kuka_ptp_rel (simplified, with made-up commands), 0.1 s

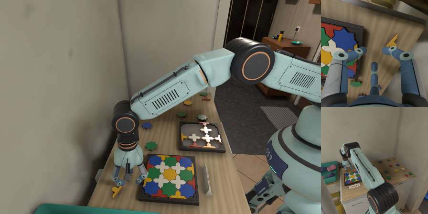R joints -14 60 56 0 58 31, 657 162 61, 4 2 -100, 95 -31 3, 43, tips 0 -29 147, 25 15 147, -26 14 146. Torso joints 320. Base. Camera 513 549 591, 8 -85 -52, -100 -8 -1

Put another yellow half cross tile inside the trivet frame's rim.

PTP_REL {A1 -0.39, A2 3.75, A3 -7.28, A4 -0.26, A5 3.52, A6 1.85}
GRIP(42.6)
